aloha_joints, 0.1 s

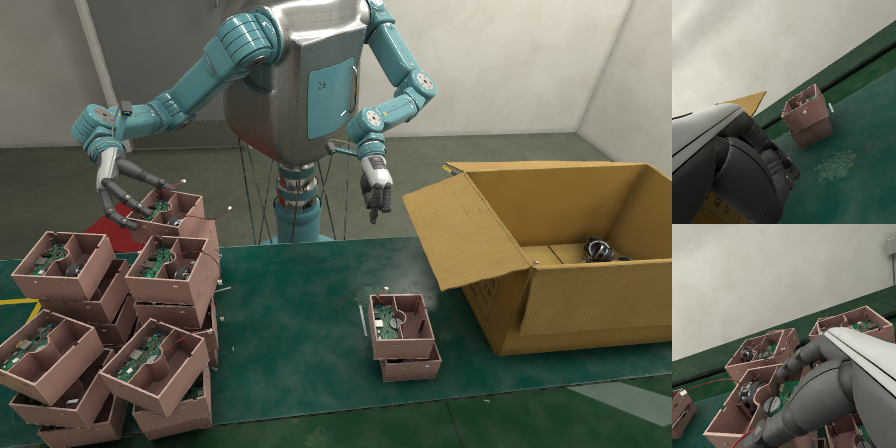R joints -39 9 86 115 -79 59 -158, 177 -586 224, 81 35 -47, 41 -91 2, 82, tips 18 0 126, 20 84 129, 3 111 124. L joints 66 -11 -88 81 5 -61 74, 458 -248 125, 23 -30 -92, -80 48 -36, 0, tips 21 -44 80, 18 -48 125, 6 -43 74. Torso joints 275. Camera 816 -886 671, -46 64 -62, 79 61 3
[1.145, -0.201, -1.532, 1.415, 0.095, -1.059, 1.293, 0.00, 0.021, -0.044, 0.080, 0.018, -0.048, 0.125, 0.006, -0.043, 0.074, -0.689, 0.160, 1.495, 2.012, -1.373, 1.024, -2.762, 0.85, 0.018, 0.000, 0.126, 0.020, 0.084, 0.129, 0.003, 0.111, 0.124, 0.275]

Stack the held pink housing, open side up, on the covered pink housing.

[1.145, -0.201, -1.532, 1.414, 0.095, -1.059, 1.293, 0.00, 0.021, -0.045, 0.080, 0.017, -0.047, 0.124, 0.006, -0.043, 0.074, -0.679, 0.155, 1.491, 2.013, -1.368, 1.020, -2.767, 0.69, 0.016, 0.021, 0.128, 0.020, 0.084, 0.129, 0.004, 0.091, 0.126, 0.275]
